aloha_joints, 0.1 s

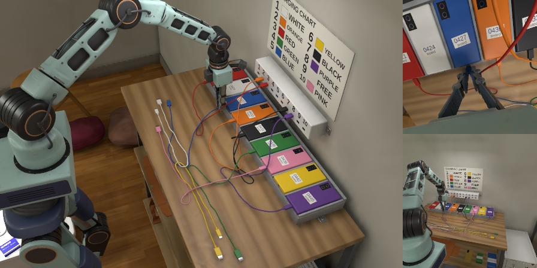R joints -33 61 -21 69 22 50 4, 624 235 59, 7 1 -100, 10 -99 0, 11. Torso joints 437. Base. Camera 240 -873 1087, 19 68 -71, 96 -28 -1
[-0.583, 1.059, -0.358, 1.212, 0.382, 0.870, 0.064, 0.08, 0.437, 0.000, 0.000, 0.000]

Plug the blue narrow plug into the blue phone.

[-0.576, 1.077, -0.361, 1.174, 0.381, 0.882, 0.072, 0.00, 0.437, 0.000, 0.000, 0.000]
